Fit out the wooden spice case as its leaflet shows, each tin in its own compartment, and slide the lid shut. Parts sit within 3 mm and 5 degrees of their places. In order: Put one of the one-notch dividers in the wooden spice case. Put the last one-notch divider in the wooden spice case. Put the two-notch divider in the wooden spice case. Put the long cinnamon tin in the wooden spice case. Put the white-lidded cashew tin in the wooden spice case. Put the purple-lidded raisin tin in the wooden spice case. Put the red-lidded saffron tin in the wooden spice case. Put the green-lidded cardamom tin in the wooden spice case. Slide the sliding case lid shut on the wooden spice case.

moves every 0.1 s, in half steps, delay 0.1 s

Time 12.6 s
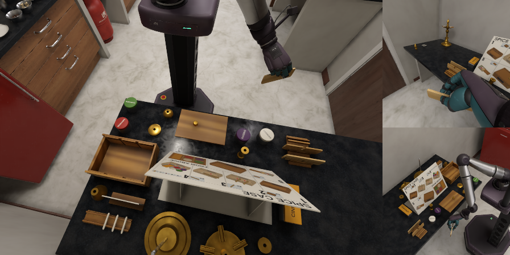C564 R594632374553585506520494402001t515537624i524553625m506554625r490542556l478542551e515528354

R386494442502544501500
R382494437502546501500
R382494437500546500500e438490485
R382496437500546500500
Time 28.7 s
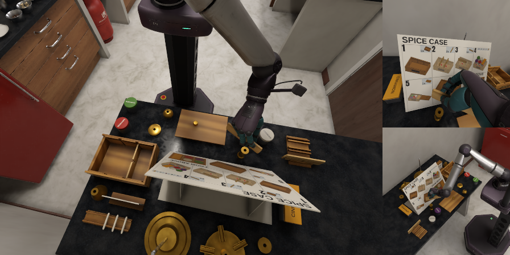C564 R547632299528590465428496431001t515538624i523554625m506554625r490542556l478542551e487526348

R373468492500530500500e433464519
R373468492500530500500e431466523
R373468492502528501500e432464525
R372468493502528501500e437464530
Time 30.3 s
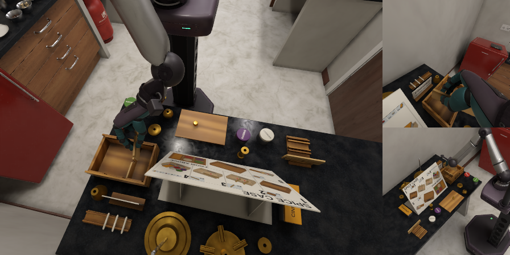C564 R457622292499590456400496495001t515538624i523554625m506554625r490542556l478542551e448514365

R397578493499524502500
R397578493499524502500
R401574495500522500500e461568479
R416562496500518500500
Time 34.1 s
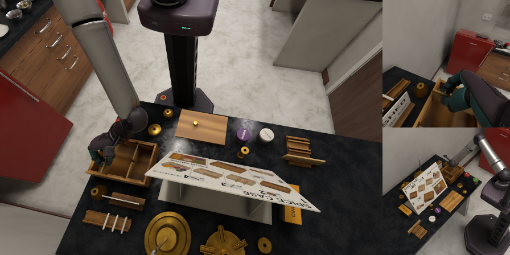C564 R427652288487590459402494518001t515537624i524554625m506553625r490543556l478542551e440538355

R499542502
R500546500
R499544502t501512496
R499538502
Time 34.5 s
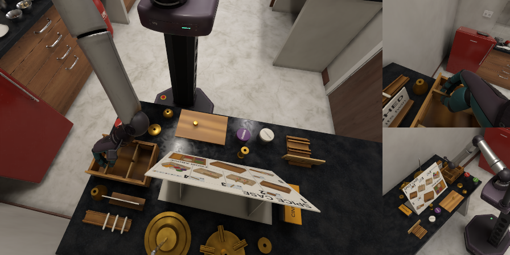C564 R427660288487591460402495519001t514537623i524554625m506553625r490543556l478542551e440545353

R499530502
R499520502
R499510502
R500504500
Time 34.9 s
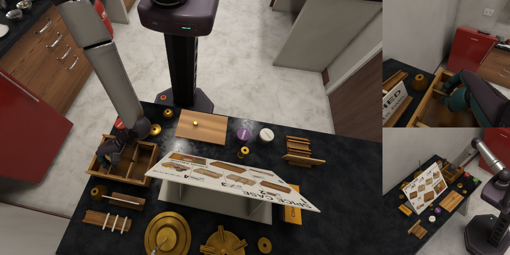C564 R427665288487591460402495519001t515537624i524554625m506553625r490543556l478542551e441548352

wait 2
Rt501509497i499496498m500495497
Rt500503499i500499499m500498499
R499500502t500499500i500501500m500501500
Rt500497500i500503500m500503500
Rt500495500i500505500m500505500
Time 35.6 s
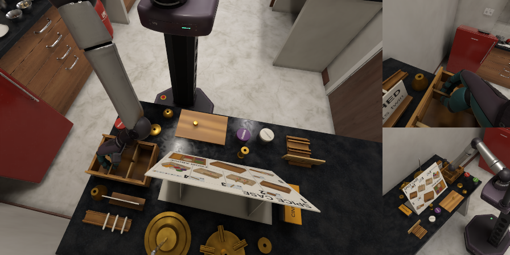C564 R427665288487591459402495519005t515535624i524555625m506555625r490543556l478542551e441548352

Rt500492500i500509500m500510500r500500503l500499502
Rt500494501i500507501r500499503l501498505
Rt500498501r500498507l500499504
Rr500499503
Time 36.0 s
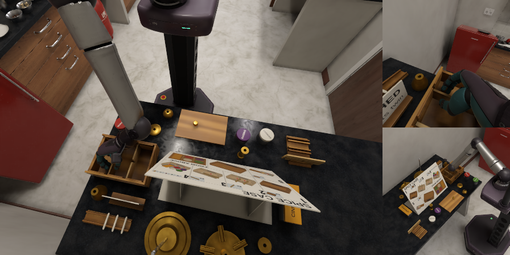C564 R427665288487591459402495519020t515528624i524564625m506564625r490541560l478540555e441548352

R500496500r500500502l501499503
R500494500r500500502
R500490500l501499503
R501486503r500500502
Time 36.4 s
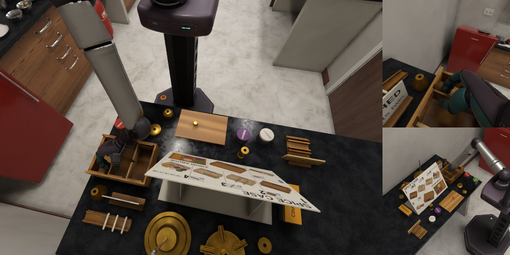C564 R427664288487591459402495519020t515529625i524564625m506565625r490541563l479539558e441548352

R501478503r500500502
R501468503r500500502l500500501
R501446503
R499430502r500499501
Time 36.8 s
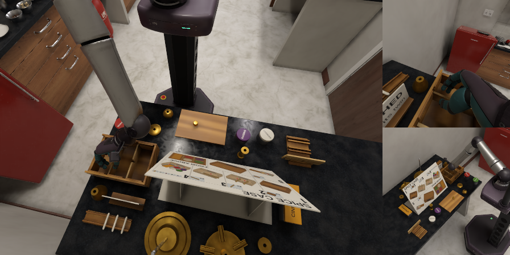C564 R427659288487590459402495519020t515529625i524564625m506565625r490541565l479539559e440543353

R498444504
hold
hold
R500498500
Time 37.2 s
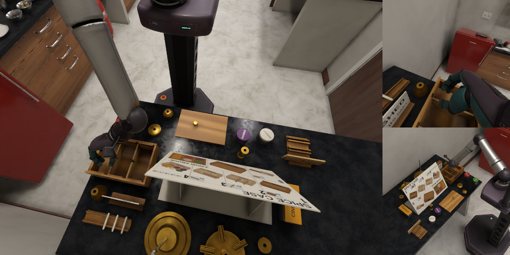C564 R427652288487591460402495519020t515529625i524564625m506565625r490540566l478539560e440538355

hold
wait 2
R519484503499494502500t500501500m500499501
R541470504499490502500e506478506
R571452506498482499500m500499500e516460508
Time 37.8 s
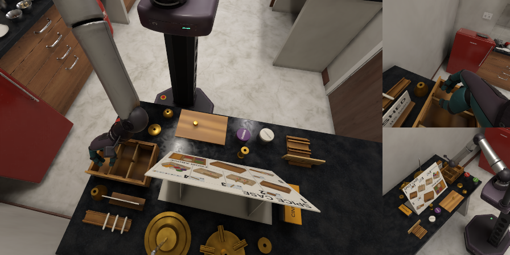C564 R430650288488590459402494516019t515530625i524564625m506564626r490540566l478539560e441536355

R593442508498478499500e524448510
R606432509500472500500
R611430509500472500500
R613428510500472500500
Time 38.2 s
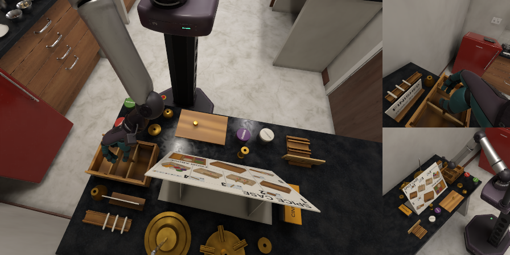C564 R448639289495590457400494501018t515530625i524564625m506564625r490540566l478539560e446526357

R611430509500472500500
R613430508500470500500
R613438508500470500500
R620456509500470500500e537474504
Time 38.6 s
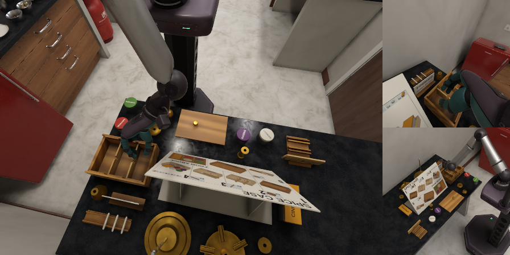C564 R468626290502590457402494483018t515530625i524564625m506564625r490540566l478539560e454516360

R624478509500468500500e539494491
R627502508500468500500e541510479
R629516509500466500500
R629526509499466497500
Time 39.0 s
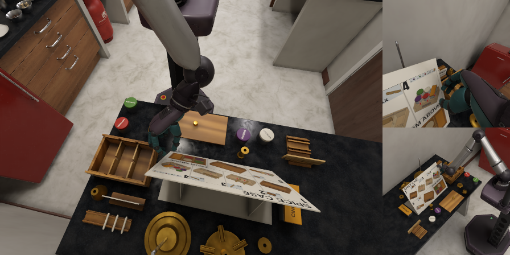C564 R491625291510590458407494464018t515530625i524564625m506564625r490540566l478539560e461516357

R629528509499466497500
R627530508498468499500
R627528508500468500500
R627528508500468500500e559540470
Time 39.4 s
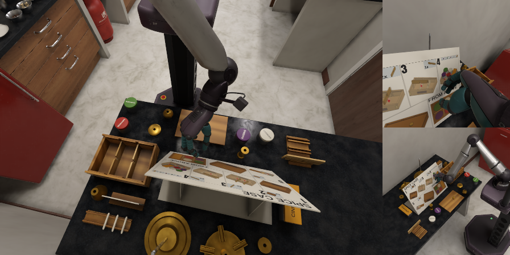C564 R515631292519590461416494446018t515530625i524564625m506564625r490540566l478539560e472522351

R627528508500466500500e557542474
R627528508498468499500
R627528508498468499500
R627528508499468497500
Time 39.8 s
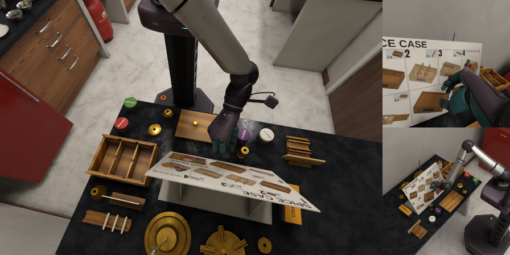C564 R539636293526590465428494430018t515530625i524564625m506564625r490540566l478539560e483529347

R627528508501466498500
R627528508501466498500
R627526508498466499500
R627528508498468499500e565554493
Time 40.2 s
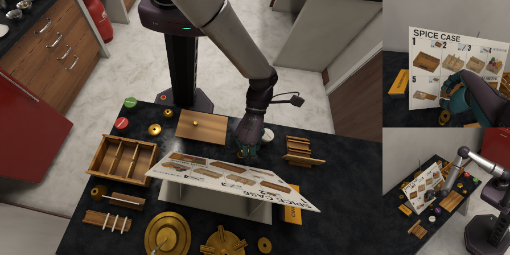C564 R562641295533590472444495417018t515530625i524564625m506564625r490540566l478539560e495537345

R627526508498468499500
R627528508500468500500
R628526507499466497500
R628528507499466497500
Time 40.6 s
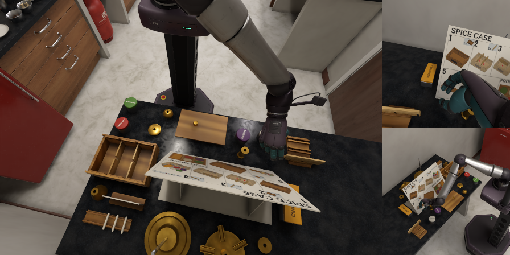C564 R585647296538590479462494408018t515530625i524564625m506564625r490540566l478539560e507546345

R622528508499468497500
R603526507500474500500
R576522506500480500500
R541514504
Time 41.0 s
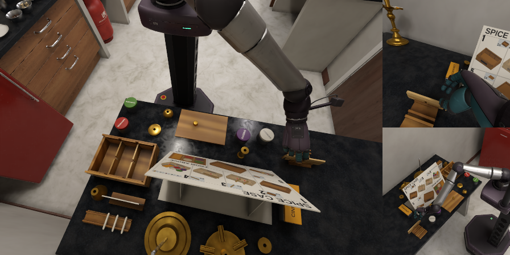C564 R605652297541590486479495402018t515530625i524564625m506564625r490540566l478539560e518555348

hold
hold
R499496502
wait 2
R499498502
R499504502
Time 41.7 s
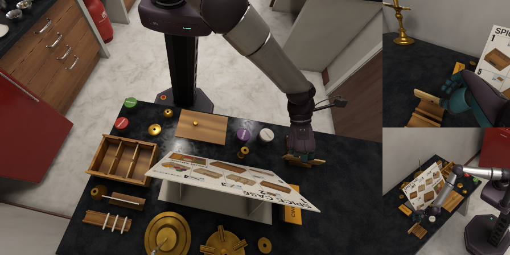C564 R607653297542590487480495402018t515530625i524564625m506564625r490540566l478539560e520556348

R499514502
R499532502499500497500
R498548499
R497556501
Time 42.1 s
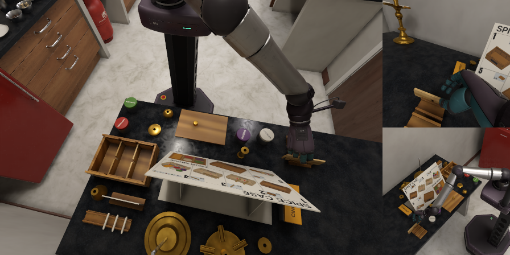C564 R607657297542590487480495402018t515530625i524564625m506564625r490540566l478539560e521560348

R497546501
R498530504
R499514502
hold
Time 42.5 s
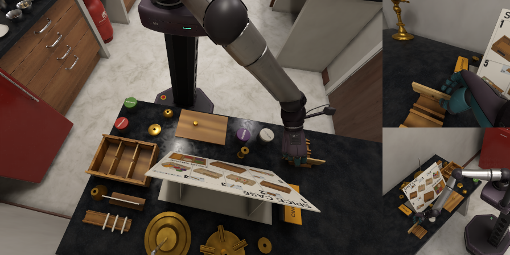C564 R607665297543590487480495402018t515530625i524564625m506564625r490540566l478539560e522565349

hold
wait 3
R496496503
hold
hold
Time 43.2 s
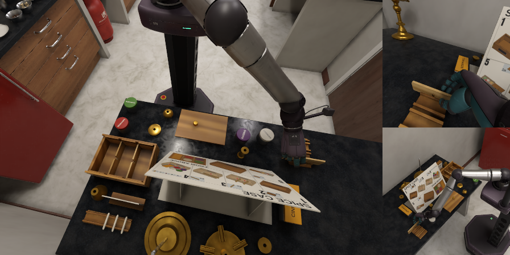C564 R607665297543589487480495402018t515530625i524564625m506564625r490540566l478539560e522565349

hold
Rt500506500i500494500m500495500
hold
Rt500506500i499494500m500495500
Rt500506500i499494500m500495500
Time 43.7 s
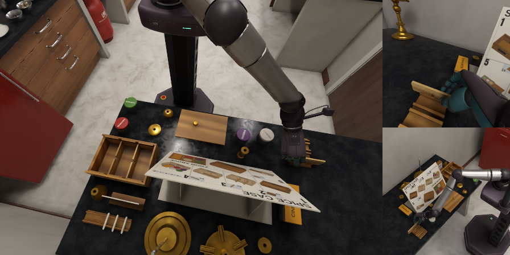C564 R607665297543590487480495402007t515536625i524558626m506559625r490540566l478539560e522565349

Rt500505500i500494500m500495500
Rm500495500
Rt500505498i500497499m500499499
Rt501511496i499496498m500497498r500501499l500501499
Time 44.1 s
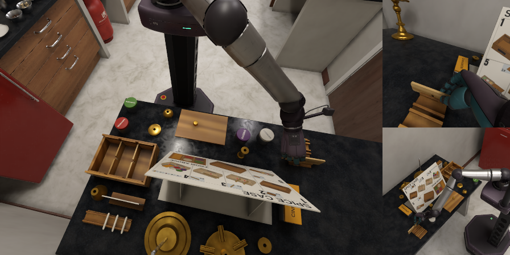C564 R607665297543589487480495402003t515537626i525555626m506555626r490540566l478539560e522565349

Rt502517494i498493497m500495497r500500497l501500497
Rt502518494i498492497m500493497l501501497
R499494502t502516494r500500497
R499476502r500500497l501501498
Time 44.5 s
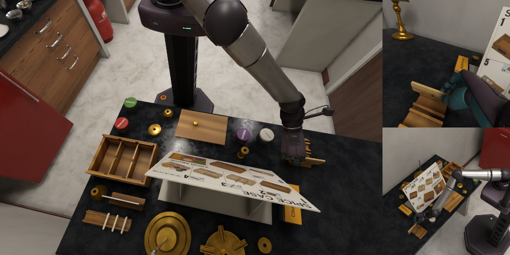C564 R607665297543590487480495402001t515539625i524555626m507556625r490540563l479540557e522565349

R496452503l500500498
R481422501i497491496r500500497l500500498e468444488
R458408503
R423418500r500501497l500501498
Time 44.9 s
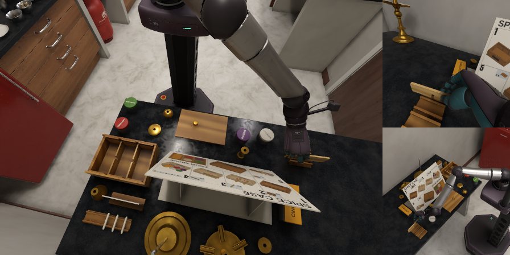C564 R604654297543589486480494402001t515539625i524555626m507556625r490540560l479540554e517556347

R398438500
R380460500
R373470501i499492497r500501498l500501498
R371476500e398452491
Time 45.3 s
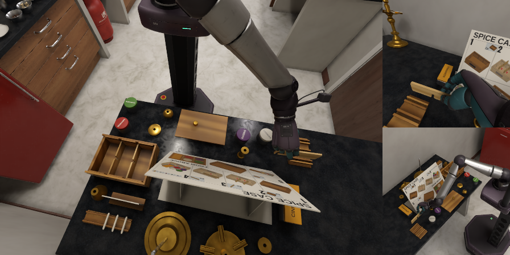C564 R585645296543589486480494402001t515539624i524555625m507556625r490541557l478541552e501542344

R371478500
R371478500500498500500m499493496r499502499
R370478501
R370476501e397460515
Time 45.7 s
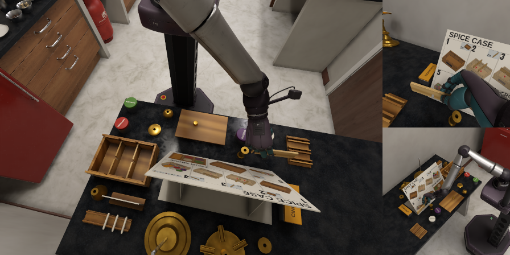C564 R562641296543589486481494402001t515539625i524555625m507556625r490543556l478542551e483534345

R371476500e396462522
R371476500e397466527
R371478500e400466535
R371476500e402468541
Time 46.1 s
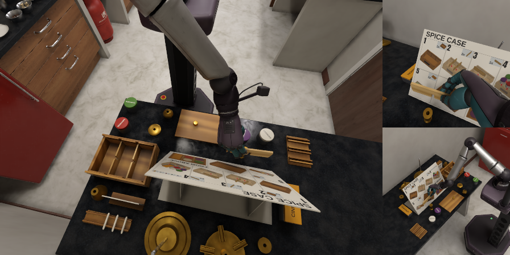C564 R539637296543589486481494402001t515539625i524555625m507556625r490543556l478542551e464528349

R373478501e403470546
R373476501e405472551
R372478502e408474558
R371476500500498500500e410476563
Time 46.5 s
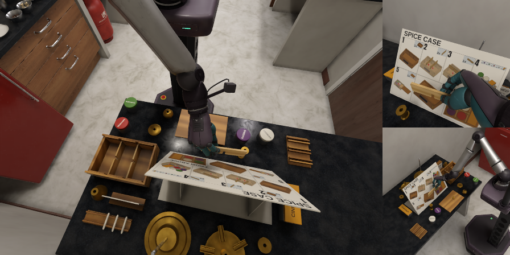C564 R516633296543589487481494402001t515539625i524555625m507556625r490543556l478542551e447523359

R371476500e415480566
R371476500e419484568
R373478501e424488571
R373476501e428492573
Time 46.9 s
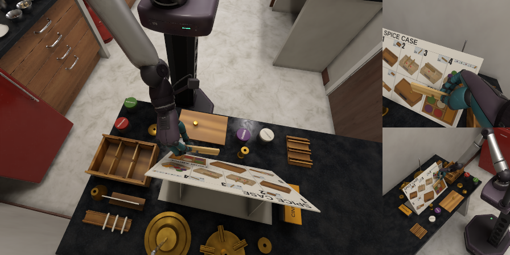C564 R494629295543589487482494402001t515539625i524555625m507556625r490543556l478542551e432519371

R371476500e434496574
R371476500e438500574
R371478500e444504572
R373480501t503516494e448508568
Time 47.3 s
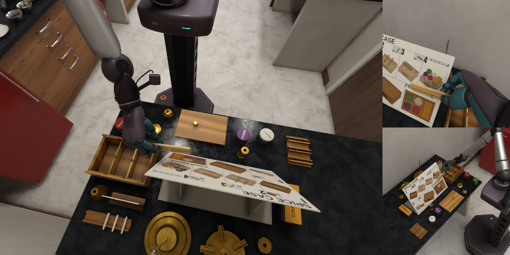C564 R471625295543589487482494402001t515539625i524555625m507556625r490543556l478542551e421519384

R373486501e450516560
R385516500e447540544
R398548500500498500500e444568529
R416582501e445592514
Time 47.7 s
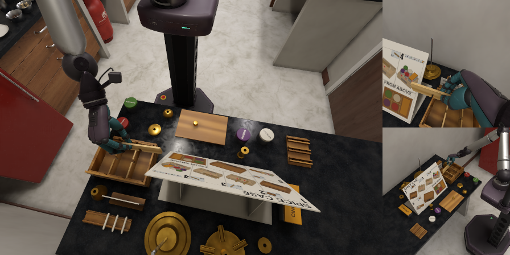C564 R450627295543589487482495402001t515539625i524555625m507556625r490543556l478542551e412525393

R429594501500500500500e452598509
R447586501e463590505
R462566500e475568505
R479538500e486542501
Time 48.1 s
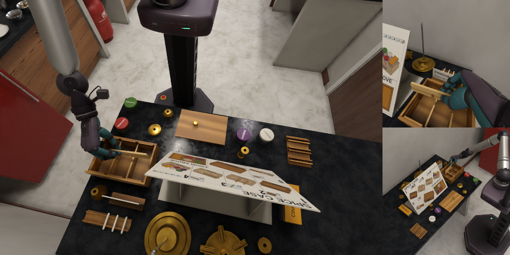C564 R439642295544589488482495402001t515539625i524555625m507556625r490543556l478542551e405541394

Re495520497
hold
R501498503
hold
hold
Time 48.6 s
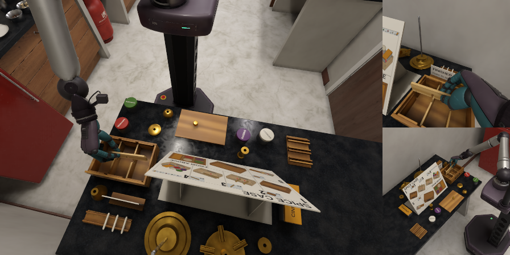C564 R437645295543589487482495402001t515539625i524555625m507556625r490543556l478542551e404543395

R502500501503506499500
R502502501507510499500
R502504501507510499500
R502504501504508500500
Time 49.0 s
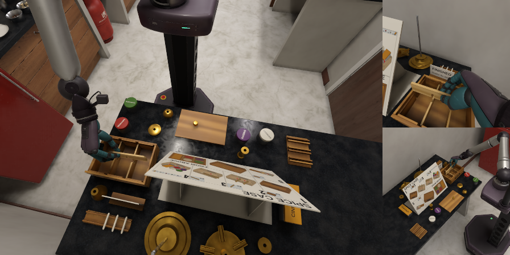C564 R437645295543589488479497402001t515539625i524555625m507556625r490543556l478542551e405541392

R502506501
R501508503
R501516503
R503524504
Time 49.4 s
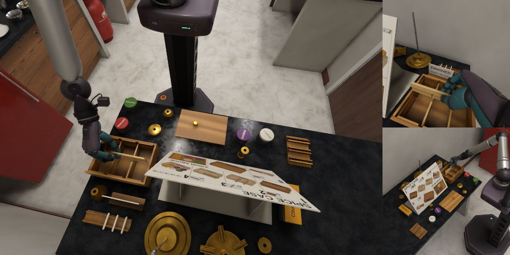C564 R437647295543590488476498403001t515539625i524555625m507556625r490543556l478542551e406542391

R504530502
R504530502
R502522501
R502510501500500500500
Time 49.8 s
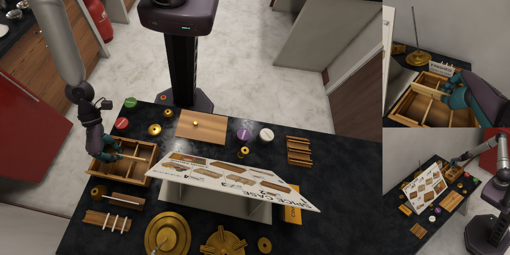C564 R438652295543590488476499403001t515539625i524555625m507556625r490543556l478542551e405547391

hold
Rt504516494
hold
hold
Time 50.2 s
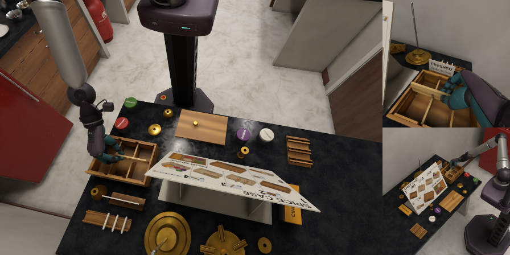C564 R438653295543589488476499403001t516539625i524555626m507556625r490543556l478542551e405547391

hold
hold
R504500502
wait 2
R502498501
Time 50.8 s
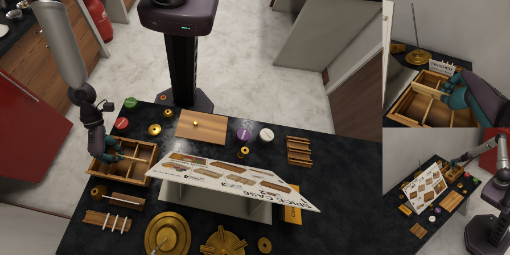C564 R438653295543589488476499403001t516539625i524555626m507555625r490543556l478542551e405547391

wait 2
R499506502
R499514502498498499500
R499524502
R500526500
